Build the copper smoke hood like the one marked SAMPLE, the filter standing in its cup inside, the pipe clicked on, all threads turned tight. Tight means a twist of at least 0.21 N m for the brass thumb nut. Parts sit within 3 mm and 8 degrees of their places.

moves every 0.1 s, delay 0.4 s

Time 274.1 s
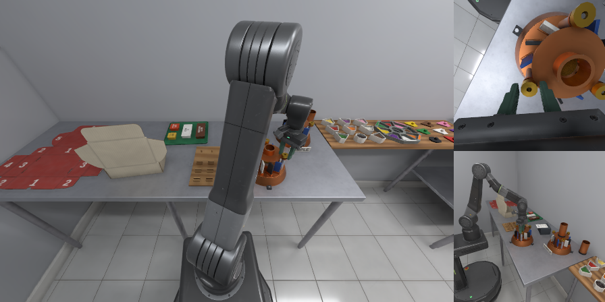C542 R562627383500600499437501578026e512517325 E494542

R499500500500517500500
R499500500501533500500
R499500500501547500500
R499500500500555500500
R499500500500558500500
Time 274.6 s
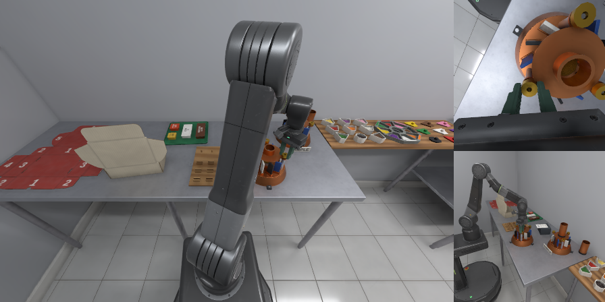C542 R562627383500600499439501579026e512517325 E494542

R499500500500559500500
R499500500500559500500
R499500500500558500500
R499500500500558500500
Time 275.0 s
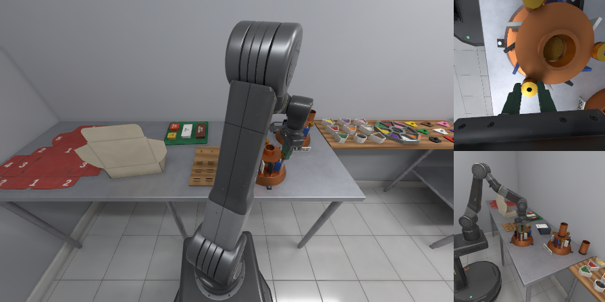C542 R562627383500600500499500600026e512517325 E494542

R499500501500559499500
R500500501500559499500
R500500501501558500500
R500500501501558500500
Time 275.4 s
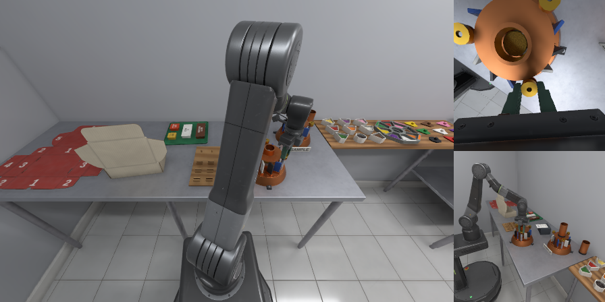C542 R562628383500600500577501564026e512517325 E494542

R500500501500559499500
R500500501500559499500
R500499501501559500500
R500499500501558500500
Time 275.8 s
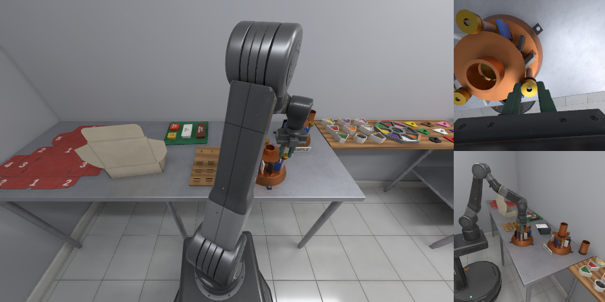C542 R562628383500600500598500481026e512517325 E494542

R500499500500558499500
R500499500500559499500
R500500500501559499500
R500500500501558500500
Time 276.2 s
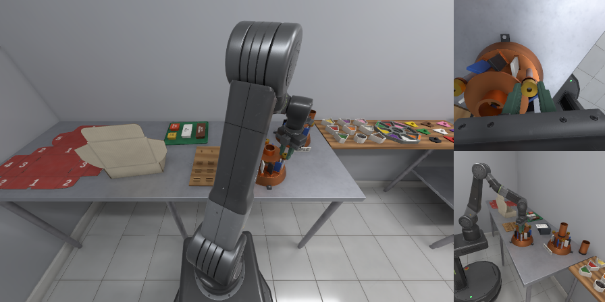C542 R562628383500600500546500411026e512517325 E494542

R500499500500558500500
R500499500500559500500
R500499500500558499500
R500499500500551499500
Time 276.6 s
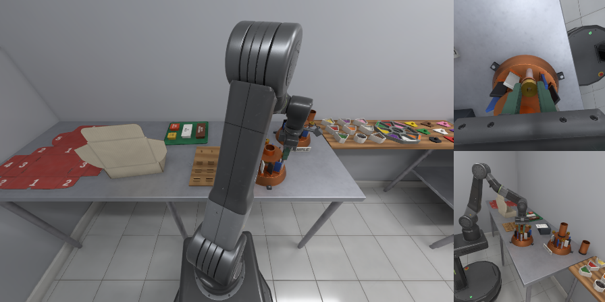C542 R562628383500600500461500408026e512517325 E494542

R500499500500541500500
R500499500500524500500
R500499499500509499500
hold
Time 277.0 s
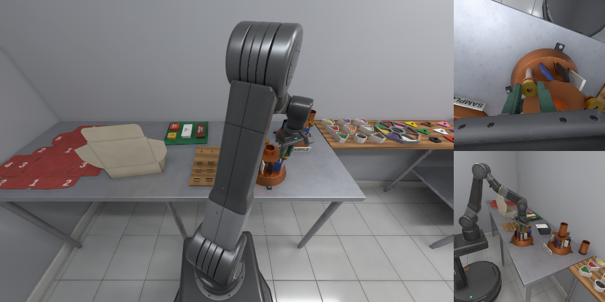C542 R562628383500600500404500472026e512517325 E494542

hold
R500499500500499500508
hold
hold
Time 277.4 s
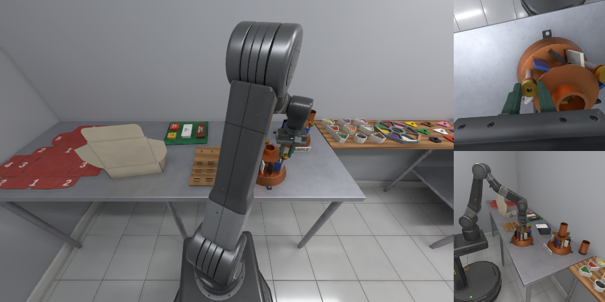C542 R562628383500600499401500511026e512517325 E494542

hold
hold
R499500499
R499500499501497500500
R499499499501483500500
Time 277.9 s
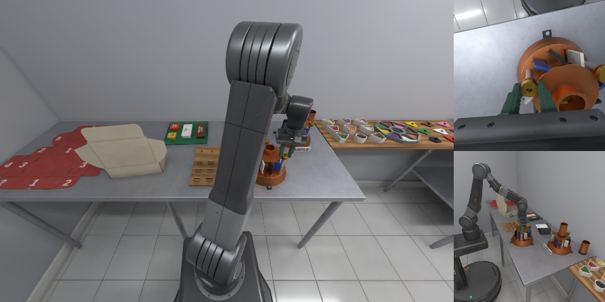C542 R562628383500600499401500511034e512517325 E494542

R499499499500466500500
R499499499500453500500
R499500499500446500500
R499499499500442500500
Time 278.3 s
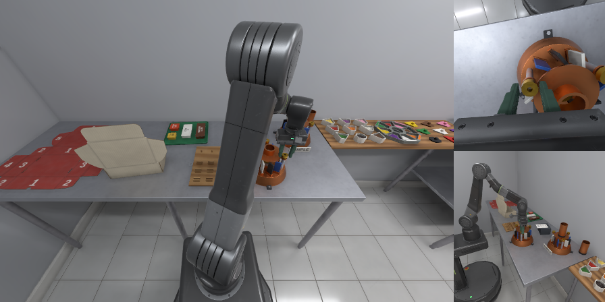C542 R562628383500600500400500506034e512517325 E494542

R499499499500441500500
R499499499500442500500
R499500499500442500500
R499500499500441500500
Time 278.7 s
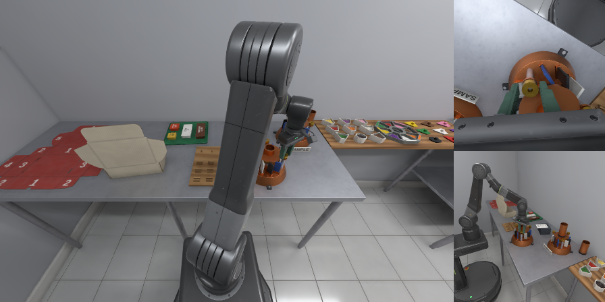C542 R562628383500600500422500438034e512517325 E494542

R499499499500441500500
R499499499500442500500
R499499499500442500500
R499499499500441500500
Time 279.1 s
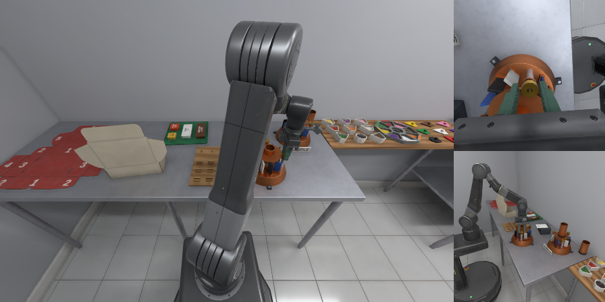C542 R562628383500600500510500401034e512517325 E494542

R500499499500441500500
R500500500500442500500
R499500500500442500500
R499499499500441500500
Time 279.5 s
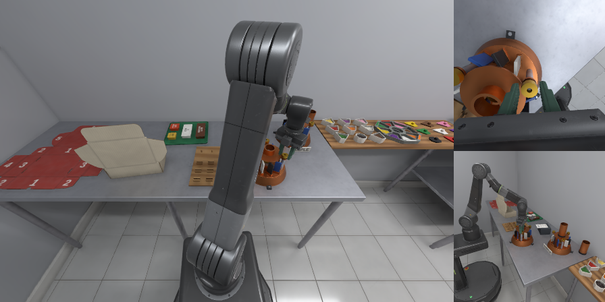C542 R562628383500600500584500445034e512517325 E494542

R499499499500441500500
R499499499500442500500
R499499499500442500500
R499499499500442500500
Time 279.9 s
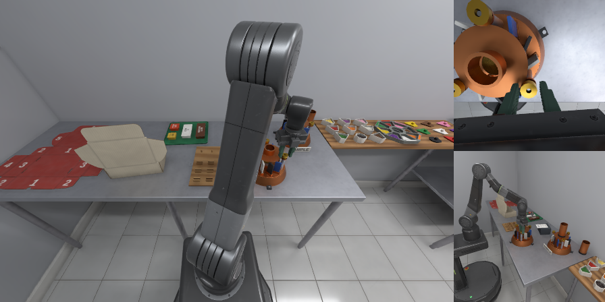C542 R562628383500600500595500530034e512517325 E494542

R499499500500442500500
R499499500500441500500
R500500499500442500500
R500500499501449500500
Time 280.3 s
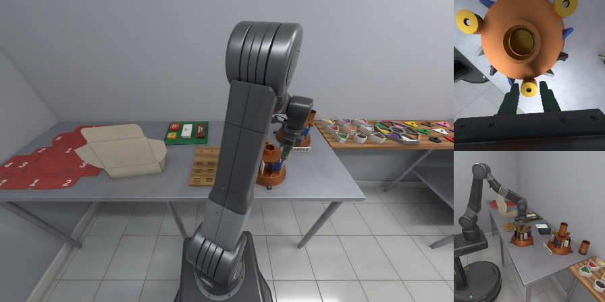C542 R562628383500600500547500588034e512517325 E494542

R499499499501459500490
R499499499500476500500
hold
R499499499500499500500
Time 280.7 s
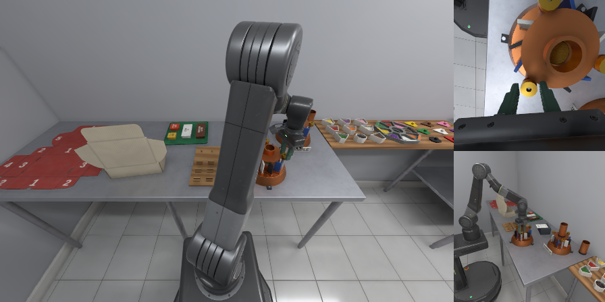C542 R562628383500600499463500593034e512517325 E494542

R499499499
hold
R499499499500503500500
R499499499500517500500
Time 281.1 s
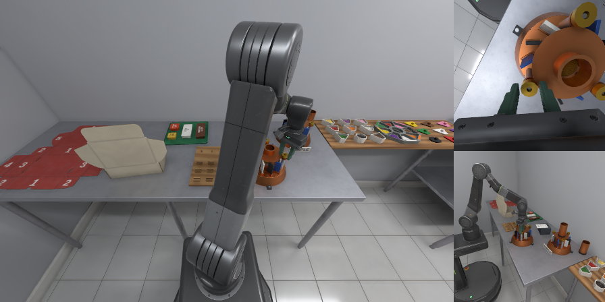C542 R562628383500600500438500578028e512517325 E494542

R499499499500534500500
R499499499500547500500
R499499499500554500500
R499499500500558499500
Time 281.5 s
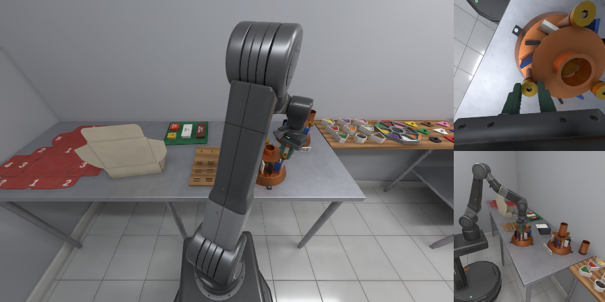C542 R562628383500600500442500581025e512517325 E494542

R499499500500559499500
R499499500500558500500
R499499500500558500500
R499499501500559500500
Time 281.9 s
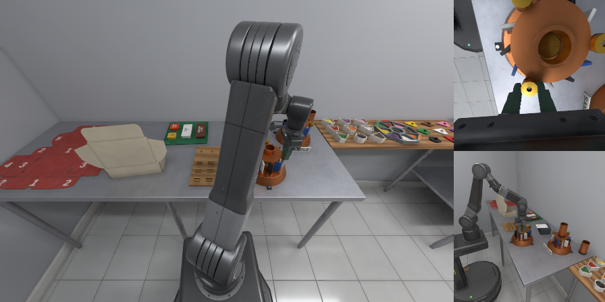C542 R562628383500600500510500599025e512517325 E494542

R499499501500559500500
R499499501501559499500
R500499501501558499500
R500499501500558500500
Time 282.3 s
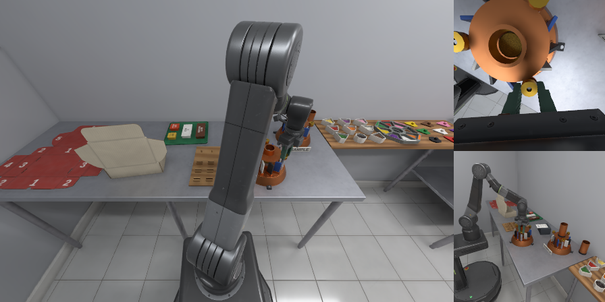C542 R562628382500600499584500555026e512517325 E494542

R500499501500559500500
R500499501501559499500
R501499501501558499500
R501499501500558500500
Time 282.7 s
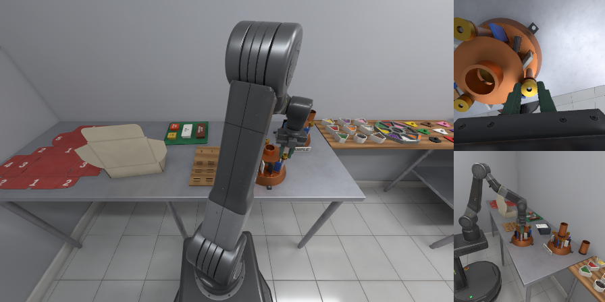C542 R562628382500600500595500470026e512517325 E494542

R501499501500559500500
R501499500500559499500
R501499500500559499500
R501499500500558499500
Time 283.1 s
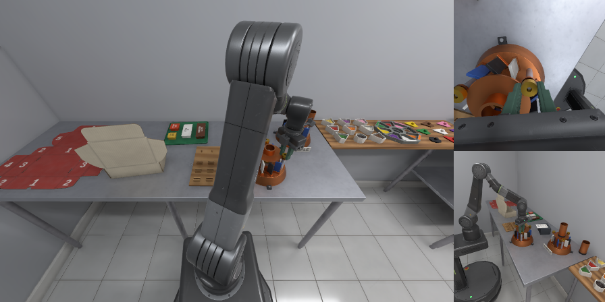C542 R562628383500600500537500407026e512517325 E494542

R501499500500558499500
R501499499500559499500
R501499499500558499500
R500499499500551499500
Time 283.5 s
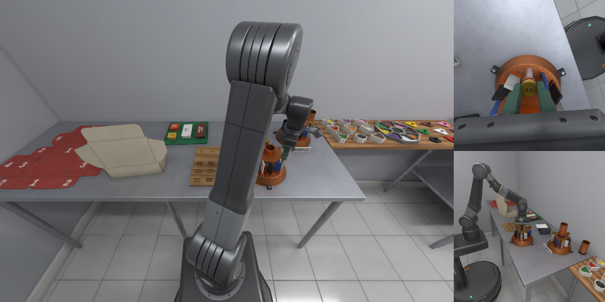C542 R562628383499600499451499413026e512517325 E494542

R500499499500541499500
R500499499500524499500
hold
hold
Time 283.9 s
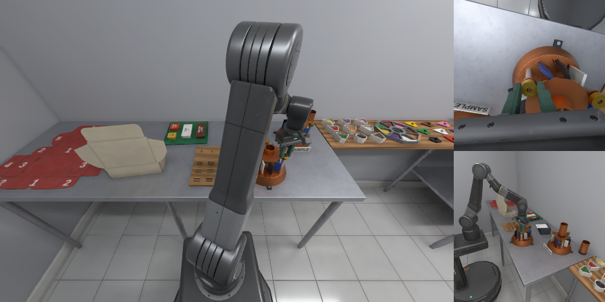C542 R562628383499600500402499481026e512517325 E494542

R500499499500500500500
hold
R500499499500500499508
hold
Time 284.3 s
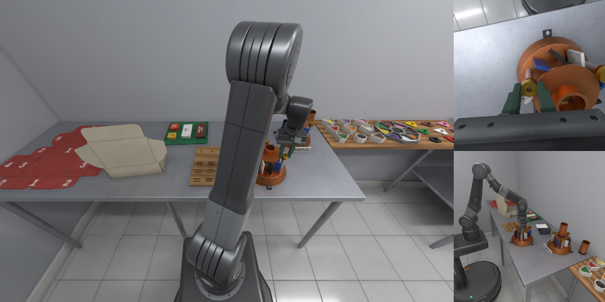C542 R562628383499600500401500511026e512517325 E494542

R500499499500500500500
hold
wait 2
R499500499500497500500
R499499499500483500500
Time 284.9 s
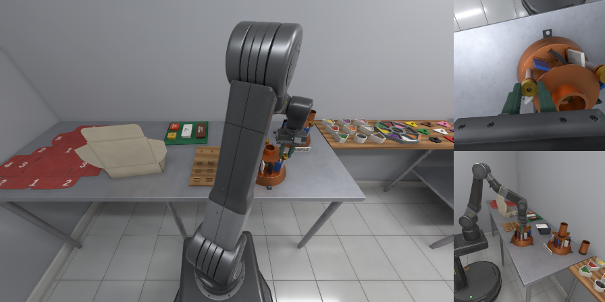C542 R562628383500600500401500511033e512517325 E494542

R499499499500466500500
R499499500500453500500
R499500500500446500500
R499499499500442500500
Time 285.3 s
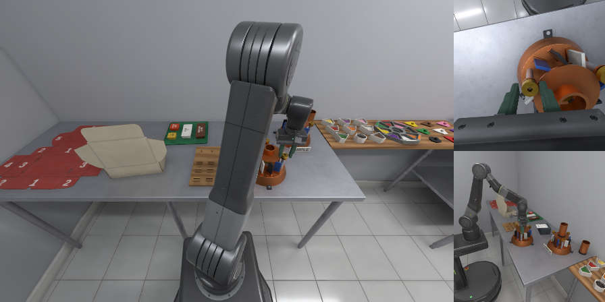C542 R562628383500600500400500509034e512517325 E494542

R499499499500441500500
R499499499501442500500
R499500499500442500500
R499499499500441500500
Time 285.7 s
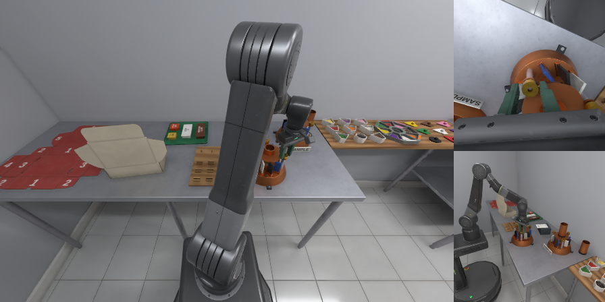C542 R562628383500600499422500438034e512517325 E494542

R499499499500441500500
R500499499500442500500
R499500499500442500500
R499500499500442500500
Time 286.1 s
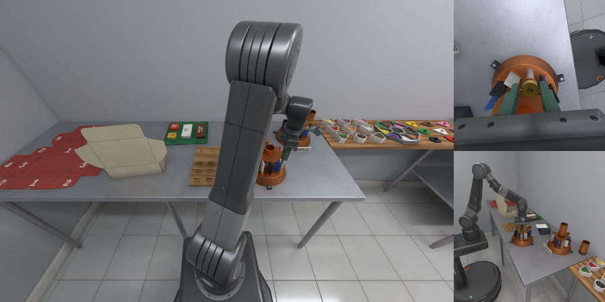C542 R562628383500600500499500400034e512517325 E494542

R499499499500441500500
R499499499500441500500
R499499499500442500500
R499499499500442500500
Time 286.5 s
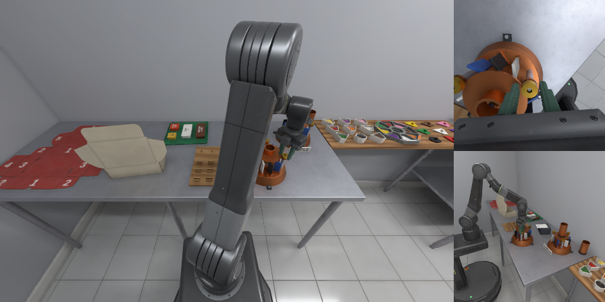C542 R562628383500600500569500428034e512517325 E494542

R500499500500441500500
R500499500500441500500
R499500499500442500500
R499500499500442500500
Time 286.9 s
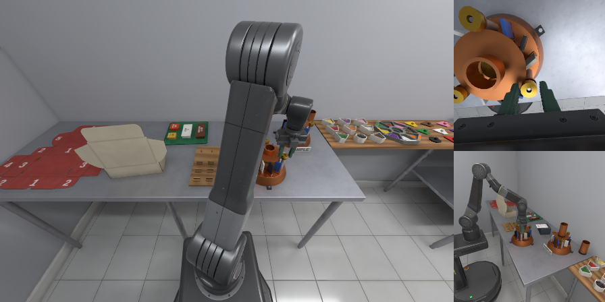C542 R562628383500600500598500519034e512517325 E494542

R499499499500441500500
R499499499501441500500
R499499500501443500500
R499499499500449500500
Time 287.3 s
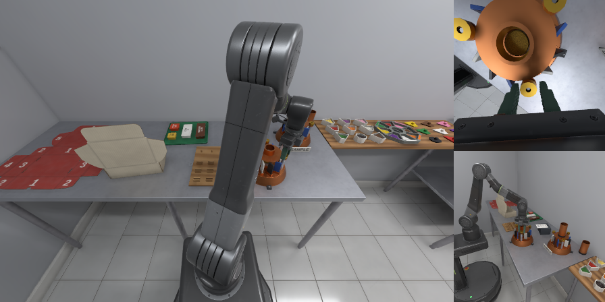C542 R562628383499600500547501588034e512517325 E494542

R499499499500458500490
R499499499500476500500
hold
hold
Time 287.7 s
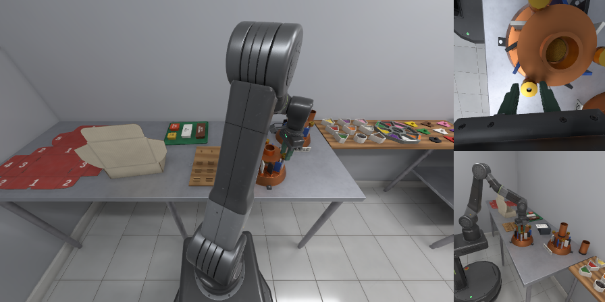C542 R562628383500600500473500596034e512517325 E494542

R500500500501500500500
hold
R500500500500503500500
R499500500500517499500
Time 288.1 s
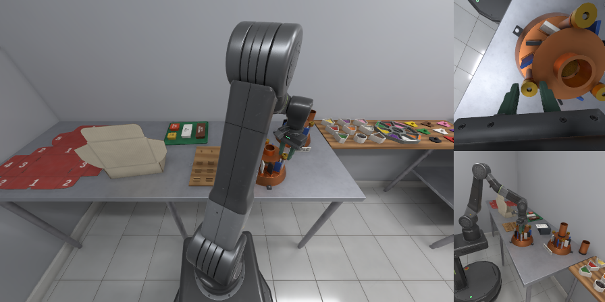C542 R562628383500600499438500578030e512517325 E494542

R499500500500534499500
R499500500500547500500
R499500500500555500500
R499500500500559500500
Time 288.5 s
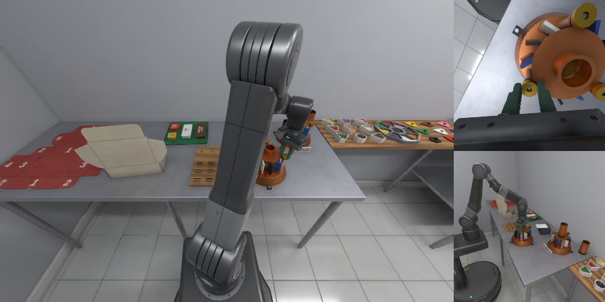C542 R562628383499600500439500579026e512517325 E494542

R499500500500560500500
R499500500500559499500
R499500500500559499500
R499500500500559500500
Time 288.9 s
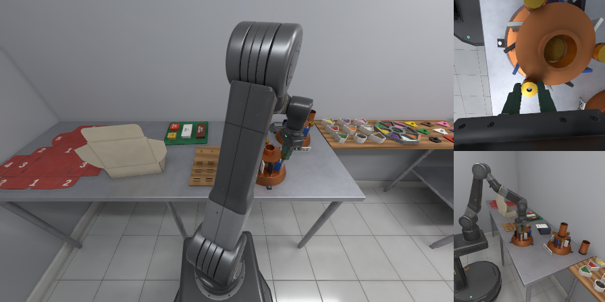C542 R562628383500600500499500600025e512517325 E494542

R500500500500559500500
R500500501500560500500
R500500501501560500500
R500500501501559499500
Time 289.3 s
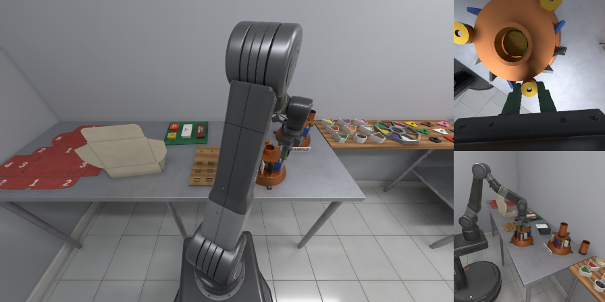C542 R562628383500600500577500564026e512517325 E494542

R500500501500559499500
R500500501500559500500
R500500500500559500500
R500500500500560499500
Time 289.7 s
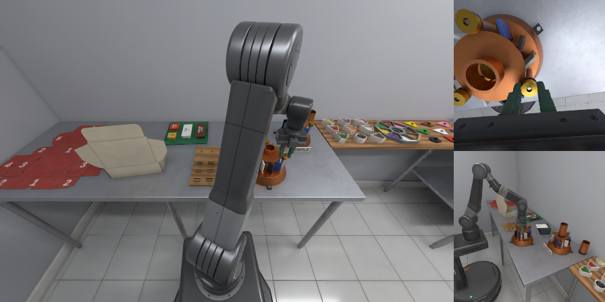C542 R562628383500600500598500481026e512517325 E494542

R500500500500560499500
R500500500501559499500
R500500500501559500500
R500499500500559500500
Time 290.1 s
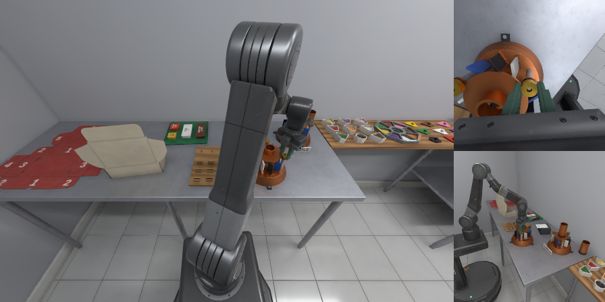C542 R562628383499600499548500412026e512517325 E494542

R500499500500559500500
R500499500500558499500
R500499500500557499500
R500499500500551499500
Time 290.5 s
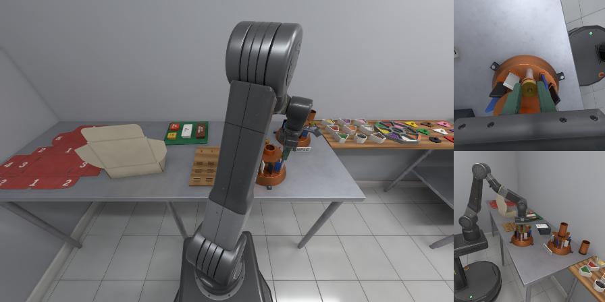C542 R562628383500600500461500408026e512517325 E494542

R500499500500542500500
R500499500500525500500
hold
hold
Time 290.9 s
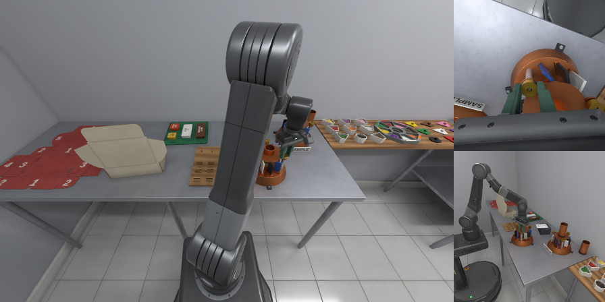C542 R562628383500600500404500471026e512517325 E494542

hold
R500499500501499499508
hold
hold
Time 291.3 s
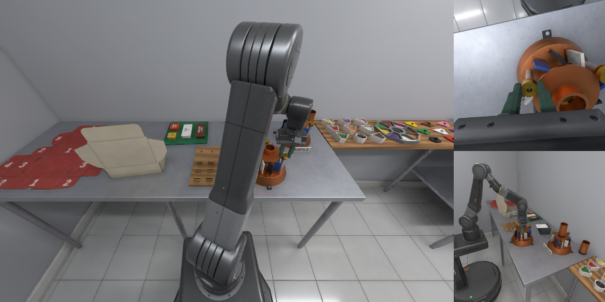C542 R562628383499600499401499511025e512517326 E494542

hold
hold
hold
R499500499500491500500
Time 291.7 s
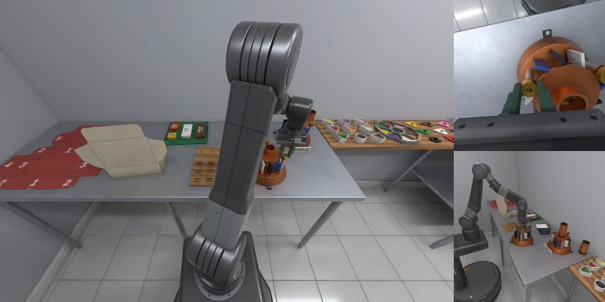C542 R562628383500600500401500511025e512517325 E494542

R499500498500474500500
R499499499500459500500
R499499499500449500500
R499499499500443500500
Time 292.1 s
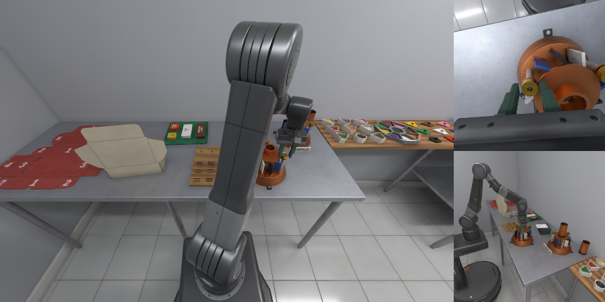C542 R562628383500600500400500509033e512517325 E494542

R499500499500441500500
R499499499500442500500
R499499499500442500500
R499499499500441500500
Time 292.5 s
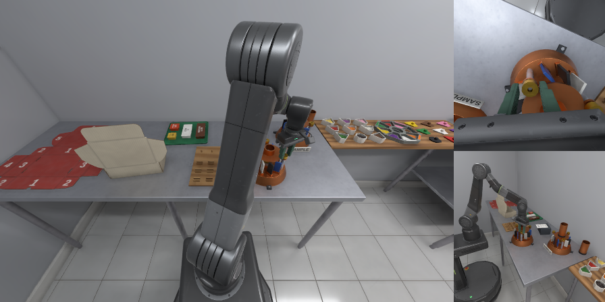C542 R562628383500600500415500447033e512517325 E494542

R499500499500441500500
R499500500500442500500
R499499500500442500500
R500499499500441500500
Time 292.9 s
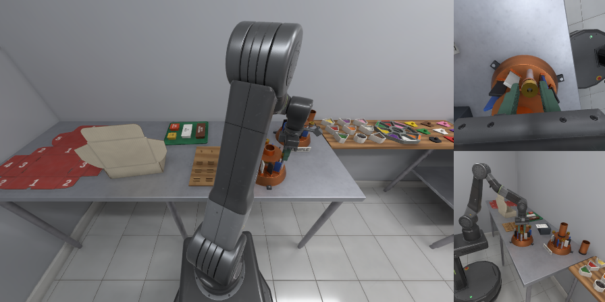C542 R562628383500600500488500401033e512517325 E494542

R500499499500441500500
R499499499500442500500
R499499499500442500500
R499499499500442500500
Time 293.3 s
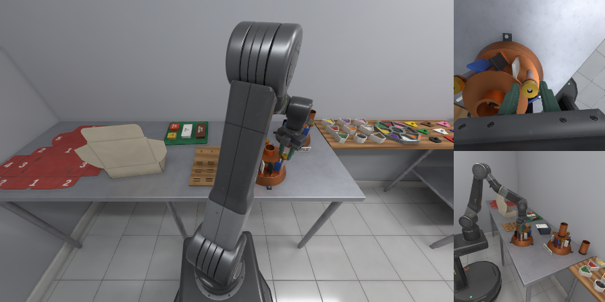C542 R562628383500600500569500428033e512517325 E494542

R499500499500441500500
R499500499500441500500
R499499499500442500500
R499499500500442500500
